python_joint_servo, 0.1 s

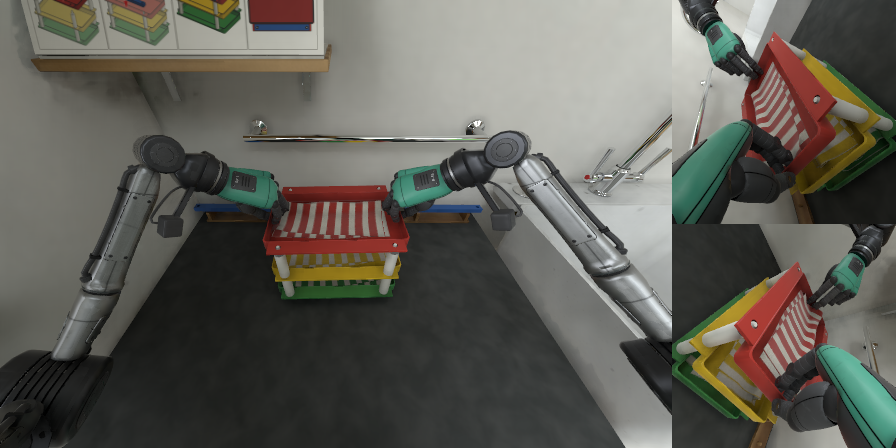R joints 51 42 -28 106 78 -79 -60, 546 -139 184, 42 2 -91, -4 100 1, 0, tips 15 40 124, 24 53 125, 6 53 125, -10 43 56, -22 42 51. L joints 42 28 -14 110 63 -91 -58, 539 146 184, 41 2 -91, -7 100 -1, 0, tips 15 -43 124, 24 -56 126, 6 -57 124, -10 -42 56, -22 -42 50. Torso joints 200. Base. Head 0 33. Camera 168 0 512, 73 0 -69, 0 -100 0
right.servo_j([0.898, 0.724, -0.491, 1.855, 1.353, -1.377, -1.056])
right.gripper.move(0.000)
right.move_thumb(0.015, 0.040, 0.124)
right.move_index(0.024, 0.053, 0.125)
right.move_middle(0.006, 0.053, 0.125)
right.move_ring(-0.010, 0.043, 0.056)
right.move_little(-0.022, 0.042, 0.051)
left.servo_j([0.741, 0.496, -0.237, 1.926, 1.099, -1.586, -1.018])
left.gripper.move(0.000)
left.move_thumb(0.015, -0.043, 0.124)
left.move_index(0.024, -0.056, 0.126)
left.move_middle(0.006, -0.057, 0.124)
left.move_ring(-0.010, -0.042, 0.056)
left.move_little(-0.022, -0.042, 0.050)
torso.move(0.200)
base.move(0.000, 0.000, 0.000)
head.move(0.001, 0.574)

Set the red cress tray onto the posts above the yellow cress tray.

right.servo_j([0.894, 0.724, -0.492, 1.853, 1.351, -1.374, -1.061])
right.move_thumb(0.016, 0.056, 0.118)
right.move_index(0.021, 0.041, 0.121)
right.move_middle(0.006, 0.048, 0.123)
right.move_little(-0.021, 0.041, 0.051)
left.servo_j([0.733, 0.497, -0.237, 1.928, 1.096, -1.581, -1.021])
left.gripper.move(0.001)
left.move_thumb(0.017, -0.060, 0.117)
left.move_index(0.022, -0.047, 0.123)
left.move_middle(0.006, -0.051, 0.122)
left.move_ring(-0.011, -0.042, 0.057)
left.move_little(-0.021, -0.041, 0.051)
